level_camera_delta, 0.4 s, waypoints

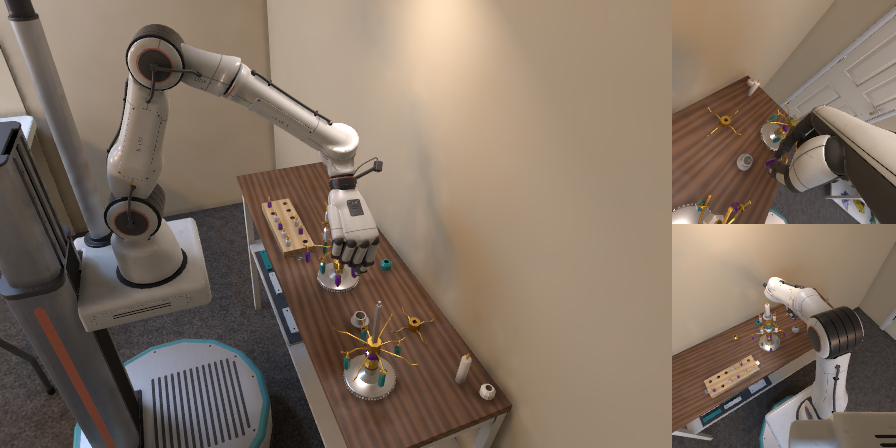R 63 747 819, -13 99 -2, 42 3 -91, 0, tips 30 53 176, 30 83 178, 8 57 91, -14 54 84, -30 54 77. Base. Camera 945, 2 60 80, 100 -3 0

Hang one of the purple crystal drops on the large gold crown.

R597565441484489496501t501507498i500493499m499500500r500500499l501500501 B500500500
